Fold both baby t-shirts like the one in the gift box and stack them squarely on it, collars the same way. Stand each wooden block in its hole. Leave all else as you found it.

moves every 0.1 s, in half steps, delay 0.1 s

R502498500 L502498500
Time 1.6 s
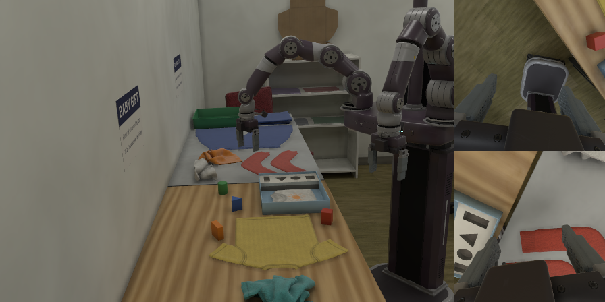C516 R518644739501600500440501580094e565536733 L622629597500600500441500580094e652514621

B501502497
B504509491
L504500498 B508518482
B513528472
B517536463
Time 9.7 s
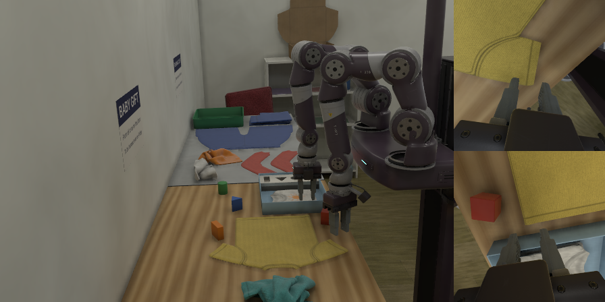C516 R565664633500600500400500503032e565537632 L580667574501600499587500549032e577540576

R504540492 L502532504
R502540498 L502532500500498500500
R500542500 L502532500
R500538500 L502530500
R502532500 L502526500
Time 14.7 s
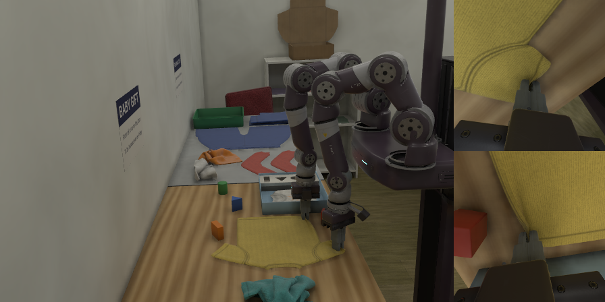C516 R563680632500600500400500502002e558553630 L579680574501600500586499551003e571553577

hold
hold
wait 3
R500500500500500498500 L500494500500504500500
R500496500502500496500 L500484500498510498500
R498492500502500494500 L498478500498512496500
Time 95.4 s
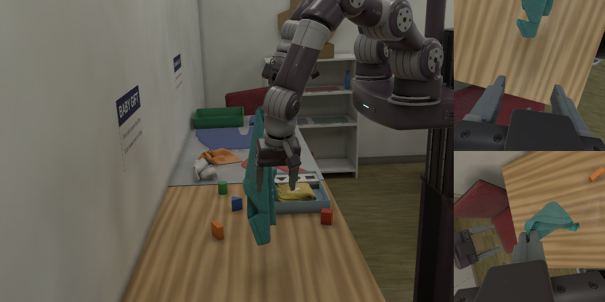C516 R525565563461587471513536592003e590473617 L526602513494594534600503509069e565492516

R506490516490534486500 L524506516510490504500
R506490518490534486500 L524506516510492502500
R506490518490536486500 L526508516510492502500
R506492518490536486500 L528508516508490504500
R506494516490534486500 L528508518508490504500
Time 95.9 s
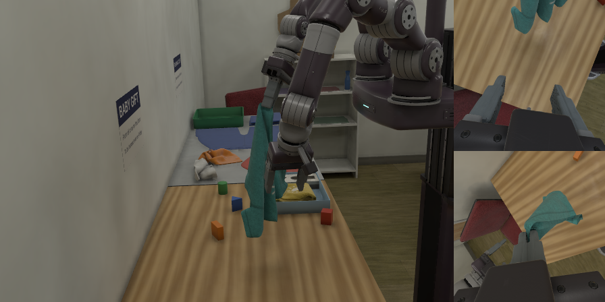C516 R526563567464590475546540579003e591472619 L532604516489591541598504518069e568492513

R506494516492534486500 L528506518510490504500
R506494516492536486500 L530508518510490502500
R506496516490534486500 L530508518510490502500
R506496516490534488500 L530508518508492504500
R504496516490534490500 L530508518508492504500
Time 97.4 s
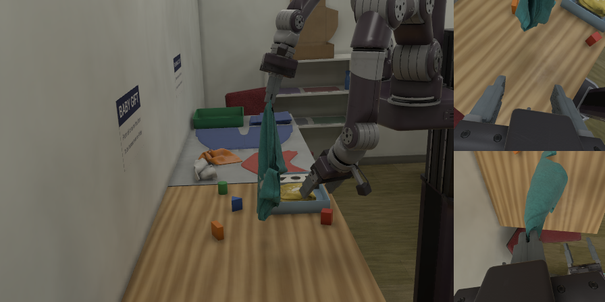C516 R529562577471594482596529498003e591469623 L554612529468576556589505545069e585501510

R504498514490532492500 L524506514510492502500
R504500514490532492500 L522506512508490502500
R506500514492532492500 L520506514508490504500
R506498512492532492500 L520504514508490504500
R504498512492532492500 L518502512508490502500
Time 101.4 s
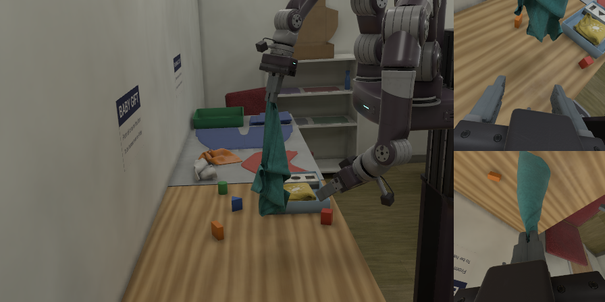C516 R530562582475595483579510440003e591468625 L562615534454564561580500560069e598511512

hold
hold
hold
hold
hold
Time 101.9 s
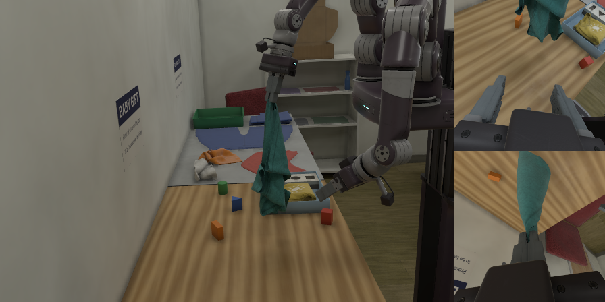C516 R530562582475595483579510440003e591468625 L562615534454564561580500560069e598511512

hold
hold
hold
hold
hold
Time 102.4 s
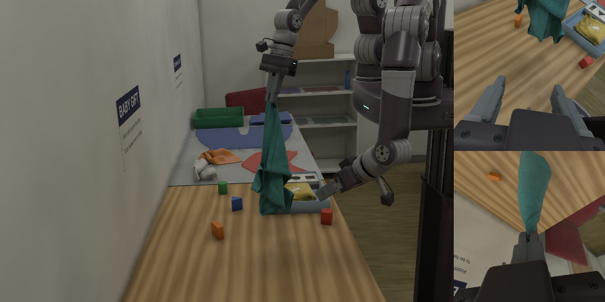C516 R530562582475595483579510440003e591468625 L562615534454564561580500560069e598511512

hold
hold
hold
hold
hold
hold
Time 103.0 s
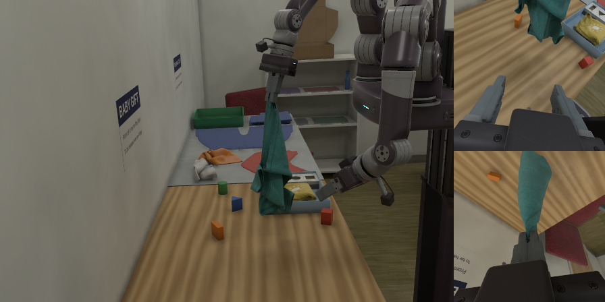C516 R530562582475595483579510440003e591468625 L562615534454564561580500560069e598511512

hold
hold
hold
hold
hold
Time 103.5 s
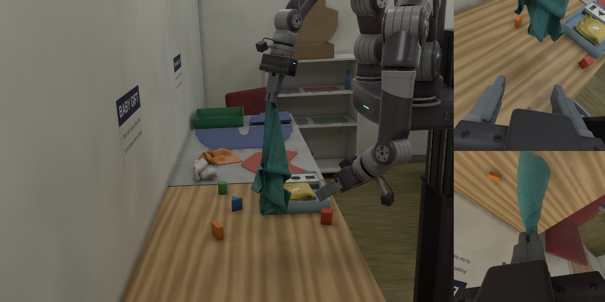C516 R530562582475595483579510440003e591468625 L562615534454564561580500560069e598511512

hold
hold
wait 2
R500498502502490500500 L498500500492494490500
R498498502504480502500e496500500 L494502498484490482497e482466518
R496498502506476504500 L488502500480488478500
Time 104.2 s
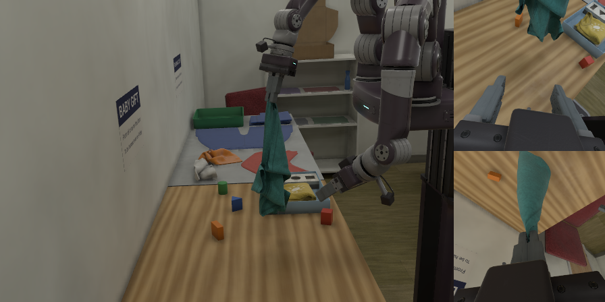C516 R530562582476595483582511444003e591468625 L562615533455569558578499562069e596507514

R496498502506476504500 L484502500480488478500
R494498502506476504500 L480502500480488478500
R494498500506478504500 L480502498480488480500
R494498500506478504500 L478502500480488480500
R492498500506476504500 L478502500480488478497
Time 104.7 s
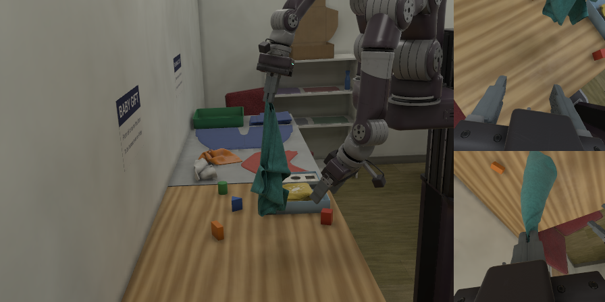C516 R528563582476596483592517464003e589469624 L557617533465585539570496571066e590500524

R492498502506476504500 L478500500480488478500
R490498502506476504500 L478500500480488478500
R490498500506476504500 L478500500480488478500
R490498500506476504500 L480500500480488478500
R490498500506476504500 L484500500482488478500
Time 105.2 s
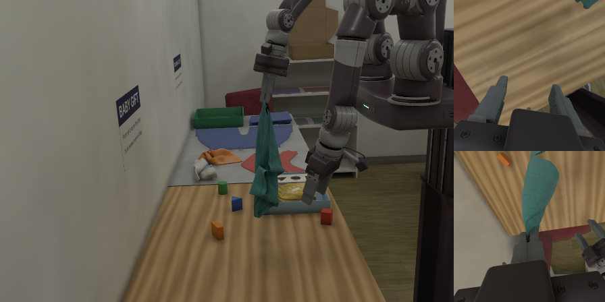C516 R525563581477596483597521486003e587470623 L551617532481596519561497579063e578494531

R490496500506478504500 L486500500482488480496
R492498500504482504500 L490500500484490484500
R496498500504486504500 L494498500488492488500
R498498500502488502500 L496496498490494490500
R498498500502490502500 L498496500490494490500
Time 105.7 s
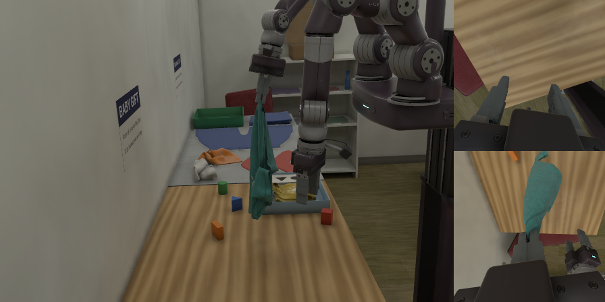C516 R522563581477596484597524504003e585471623 L548618531496600504553499585059e561491534

R496498502504490502500 L496496502492496498500
R496498502504490502500 L498496504494496506500
R498498502502490502500 L502492506496494512500
R500496502502488502500 L506490508498494514500
R498496502502488502500 L506490508498494516500
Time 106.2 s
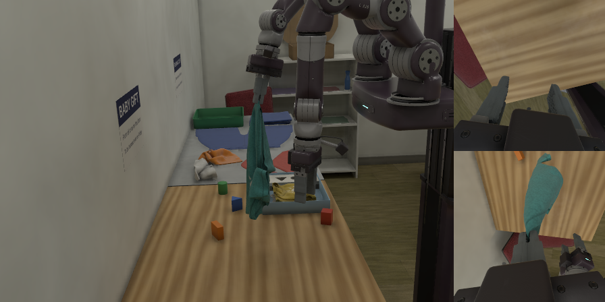C516 R520563580477596484596525514003e584472622 L547617532493600498549505587059e566491538

R492498500504484504500 L504490512496492520500
R486500500506478504500 L504488518496490524497
R486498500506476504500 L504484522496490526500
R490498500506480504500 L504486520498492522500
L506492512500494512500
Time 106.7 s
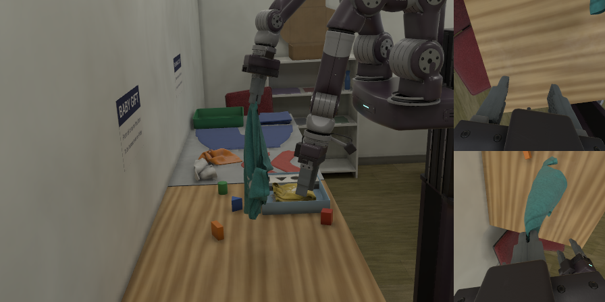C516 R517563580478596485591526532003e582474621 L547614535473596493539518590059e591494546

R500498502500496502500
hold
hold
L502500502
hold
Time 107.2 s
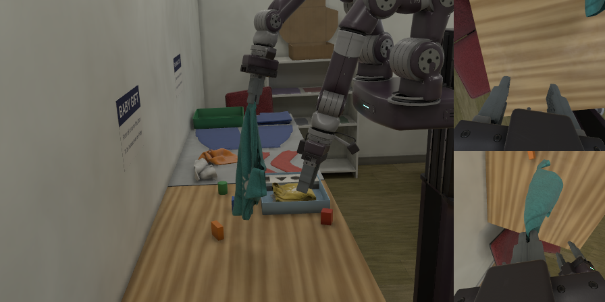C516 R516563580477596484590527535003e582474621 L547613536471595493537518591056e593495547

Le498498498
Re502508500 Le502502502
Le502502500
Le502502500
Le502500500
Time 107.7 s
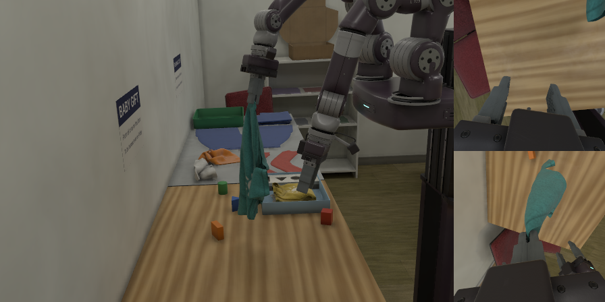C516 R517563580477596484590527535003e582475621 L547613536470595493537518591056e593495547

Le500500500
Le502500502
R502498500502496500500 L502496504500500504500
R496498500504488502500 L502490512500496514500
R492496500506480504500e490502496 L502486522502492522500e400458490
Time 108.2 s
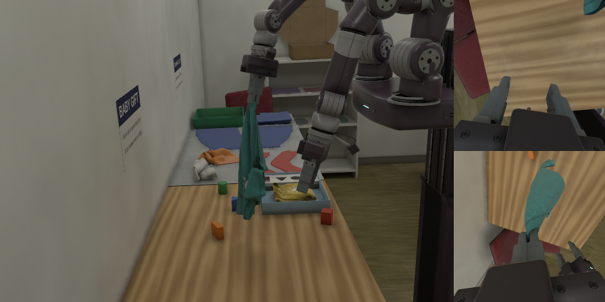C516 R516563580478596485589526537003e582477621 L547613536469595493537519591056e595495548

R490496500506476504500 L502484526502490530500e388456490
R488498498506476504500 L481486556517494544497
R490506500506478502500 L475492588529498548500
R490498500506478504500 L493486572525496534500
R494494502506476504500 L503482544514494526500
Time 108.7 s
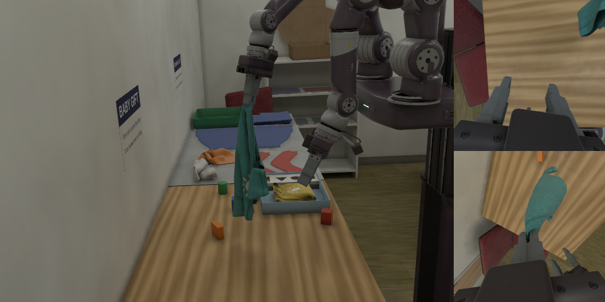C516 R513563579478597486578526556003e579476620 L546609543450586492524523594053e582490549

R496494500506476504500 L503482542514496524500
R494498500506476504500 L499482546516496522500
R492500500506476504500 L497482548516498520497
R492500500506476504500 L497482550518498518500e500508524
R494498500506476506500e496508500 L499482554520500518500e496510524
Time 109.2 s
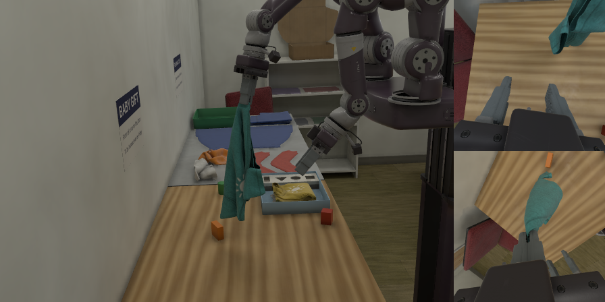C516 R511563579478597486563525574003e577478619 L545605554434575500516514598050e584492555

R498498502506476506500 L499482558522500516500e490510526
R502498502506480504500 L499484552520500514500e488508524
L500488530512502508500
R502498500500496500500
L502498502
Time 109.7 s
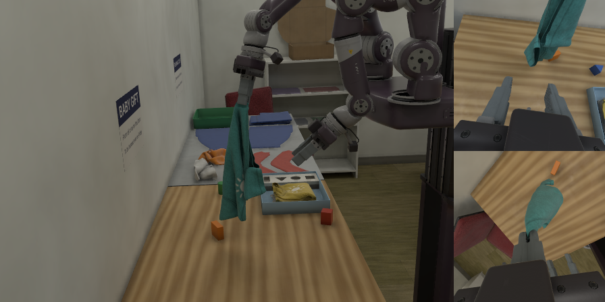C516 R510563579477597487549523584003e577478619 L545601565427567510515501599050e583494560

hold
R502498502
hold
hold
hold
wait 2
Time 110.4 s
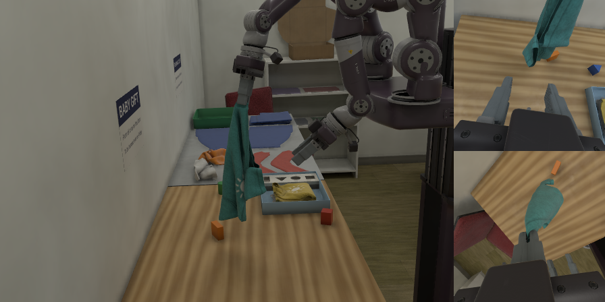C516 R509563579478597486549523584003e577478619 L545601565427567511516501599050e583494560

hold
hold
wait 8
L496498498502510504497
L490496496504522506500
L486494490504528506500
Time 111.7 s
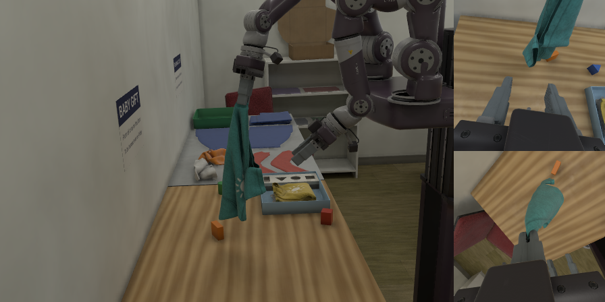C516 R510563579478596486549523584003e577478619 L544601565426566515520501598050e582494555

L484494486504530506500
L482492484502530508500
L482492484502528508500
L482492486504528508500
L480494488504530506496
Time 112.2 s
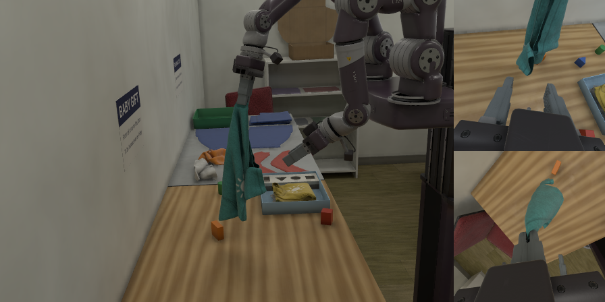C516 R509563578478596486549523584003e577478619 L539600561429560536545500589047e580496539

L480494490502530506500
L482496494502528506500
L482496500506526506500
L480496504508526506500
L480496504508526506500
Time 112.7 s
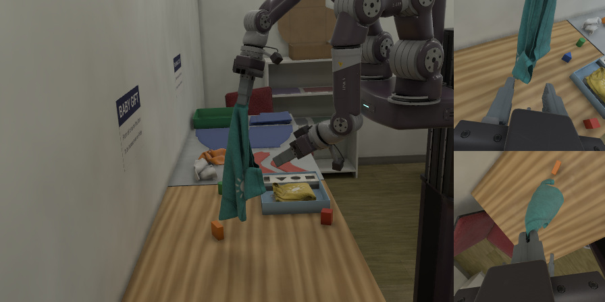C516 R509563578478596486549523584003e577478619 L533599559438554556567499574043e576499529

L478498504508524506496
L478498504508524506500
L478498504506524506500
L478498504506524506500
L480498506508524506500
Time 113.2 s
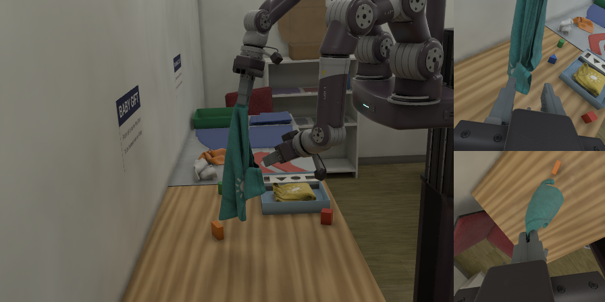C516 R509563578478596486549523584003e577478619 L526599560450547573582499557039e570505525

L482498506508524506500
L484498504508526506496
L488498504508526506500
L494498504506522506500
L498498504504512504500
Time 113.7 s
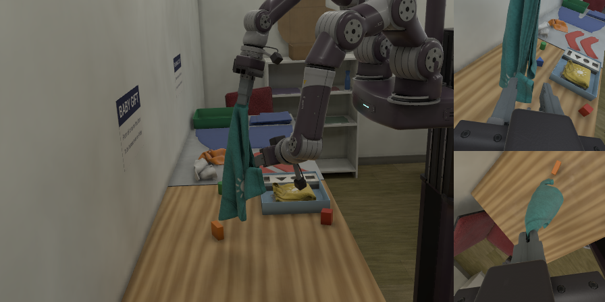C516 R509563578478596486549523584003e577478619 L522599561467539586593499536035e564513522

hold
hold
L504496502500500500500
L502498502
hold
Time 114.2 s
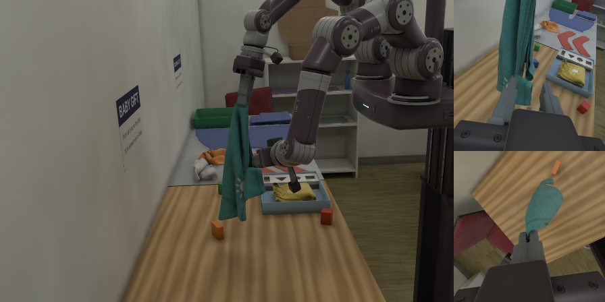C516 R510563579478597486549523584003e577478619 L521599561470537588595500533035e563514522

hold
hold
hold
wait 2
L500500512
L498504522500500500496
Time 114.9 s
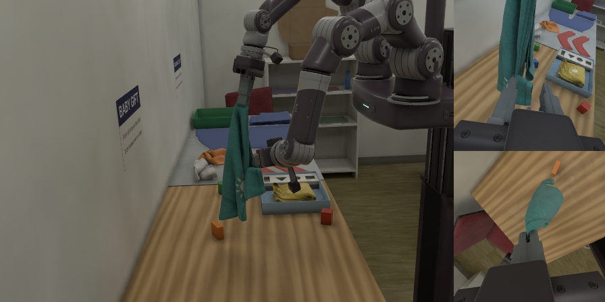C516 R510563578478597486549523584003e577478619 L521599561470537588595500533035e563514523

L498506530
L499508536500500500496
L497508536
L497508532
L496508526
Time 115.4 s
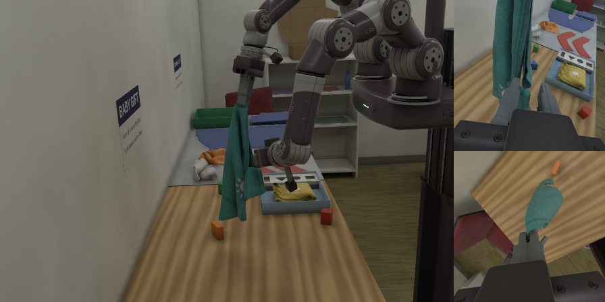C516 R509563579478597486549523584003e577478619 L520601569470537588595499533030e561516528

L496506524
L496504522
L496506520
L496506520
L496506520
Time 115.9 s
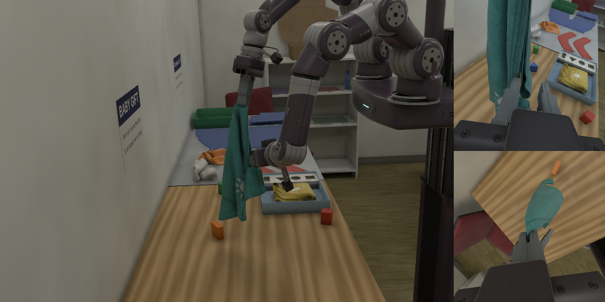C516 R509563578478597486549523584003e577478619 L518604574470537588595499533030e559518531

L496504518
L496504516
L498504514
L498504512
L498502512
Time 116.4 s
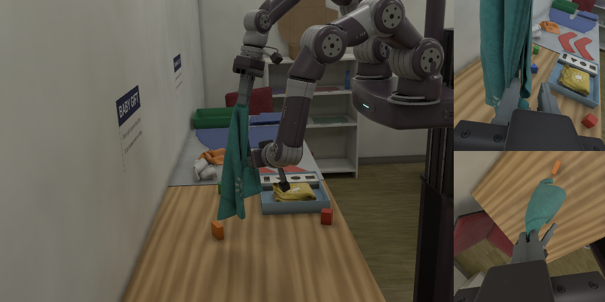C516 R509563578478597486549523584003e577478619 L517606578470537588595499533030e558519534

L500500510
L500500506
hold
L502498502
hold
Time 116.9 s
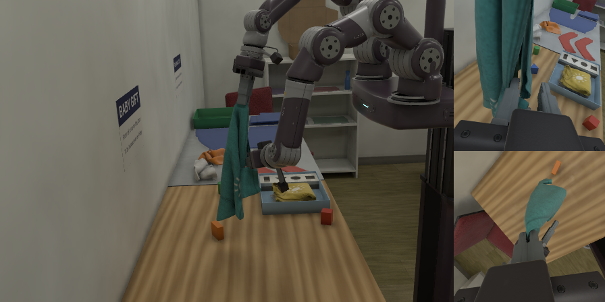C516 R509563578478597486549523584003e577478619 L516606580470537588595499533030e557520535

hold
hold
hold
hold
hold
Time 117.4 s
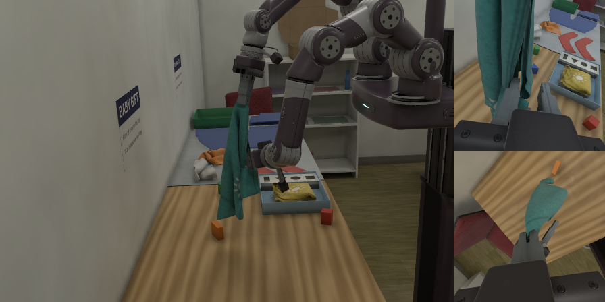C516 R509563578478597486549523584003e577478619 L516606580470537588595499533030e557520535

hold
hold
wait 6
L500502512
L498506522
L498508526
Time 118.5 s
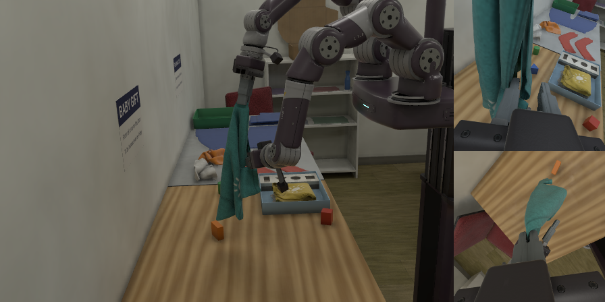C516 R510563578478597486549523584003e577478619 L516607582470537588595499533030e557520536

L500506526
L500504516
L502500506
hold
hold
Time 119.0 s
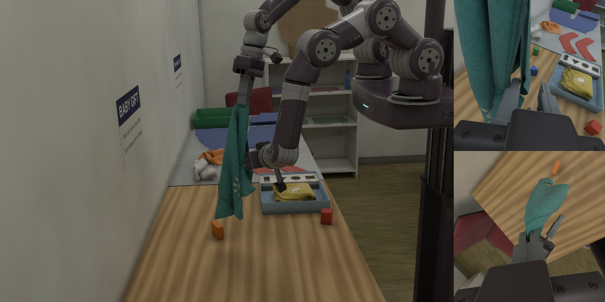C516 R509563579478597486549523584003e577478619 L515608585470537588595499533030e556521539

hold
hold
hold
hold
hold
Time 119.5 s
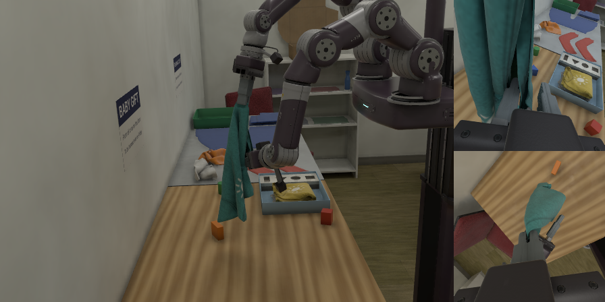C516 R509563579478597486549523584003e577478619 L515608585470537588595499533030e556521539

hold
hold
hold
hold
hold
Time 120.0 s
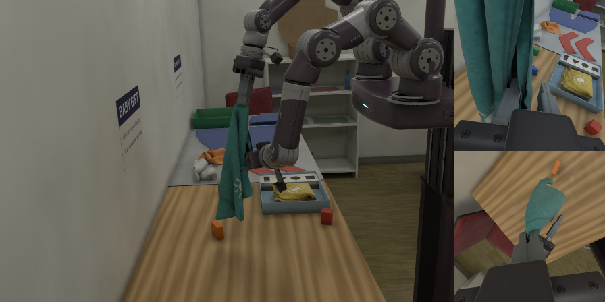C516 R509563578478597486549523584003e577478619 L515608585470537588595499533030e556521539

hold
hold
hold
hold
hold
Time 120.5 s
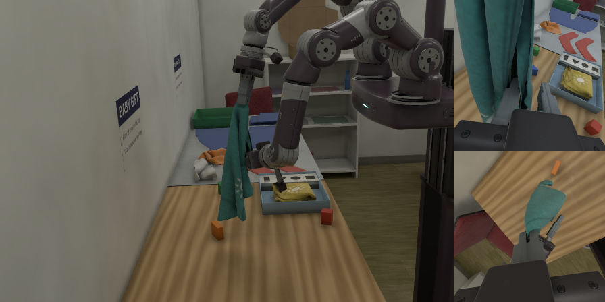C516 R509563578478597486549523584003e577478619 L515608585470537588595499533030e556521539

hold
hold
hold
hold
hold
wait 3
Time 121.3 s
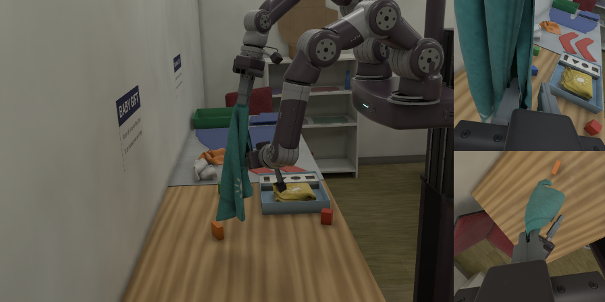C516 R509563578478597486549523584003e577478619 L515608585470537588595499533030e556521539

hold
hold
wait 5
L500498502500500502491
L498498502500500502482
hold
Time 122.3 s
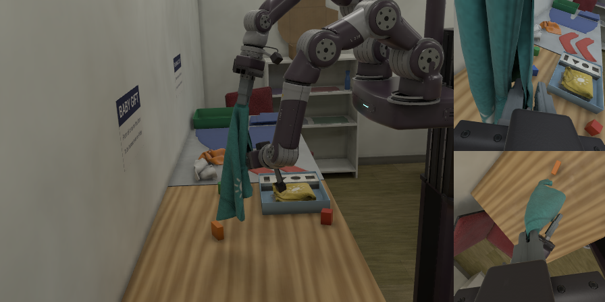C516 R509563578478597486549523584003e577478619 L515608585470537588595500533012e556522539

L500498500
L500498500498500500494
L502498502498500500494
L502498502
hold
